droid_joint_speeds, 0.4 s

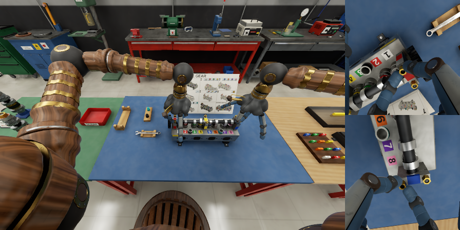R joints 63 105 -94 120 101 -79 104, 582 -292 181, 0 0 -100, 68 -74 0, 8, tips 0 -14 178, 129 0 171, 1 14 178, -127 0 172. L joints 35 100 -91 123 99 -89 20, 522 70 180, -2 9 -100, -37 93 9, 8, tips 0 14 178, 126 0 173, 0 -14 178, -130 0 170. Torso joints 267. Base. Head 10 48. Camera 115 12 689, 65 12 -75, 18 -98 0

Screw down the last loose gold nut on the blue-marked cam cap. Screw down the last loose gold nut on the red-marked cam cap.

[0.00, 0.00, 0.00, 0.00, 0.00, 0.00, 0.03, 1.00, 0.000, 0.000, 0.000, -0.008, 0.000, 0.003, 0.000, 0.000, 0.000, 0.015, 0.000, 0.007, 0.00, 0.00, 0.00, 0.00, -0.01, 0.00, -0.05, 1.00, 0.000, 0.000, 0.000, -0.003, 0.000, 0.002, 0.000, 0.000, 0.000, 0.015, 0.000, 0.007, 0.000, 0.000, 0.000, 0.000, 0.00, 0.00]
